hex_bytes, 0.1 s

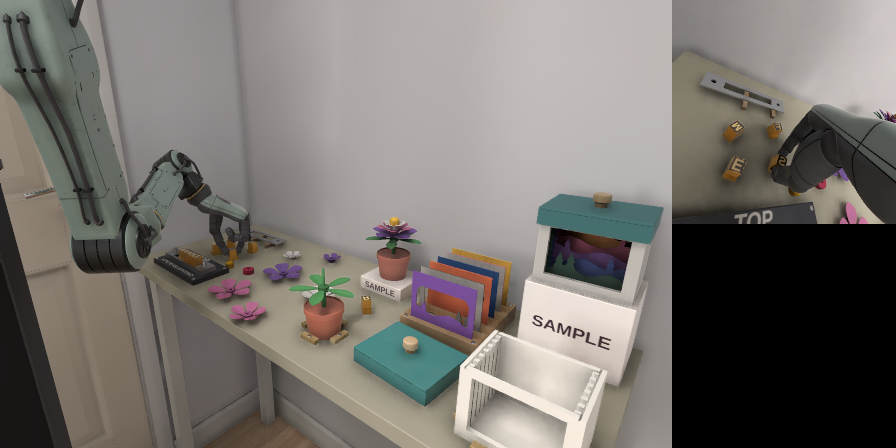R -285 385 1012, 0 100 0, 94 0 35, 6, tips 19 37 149, 21 71 151, 8 52 89, -13 48 80. Base. Camera 419, 0 30 95, 100 1 0

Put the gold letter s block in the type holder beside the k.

800800800800800800FFF80C84E7E98047C47DF8017FE7DF80080B7DC800800800
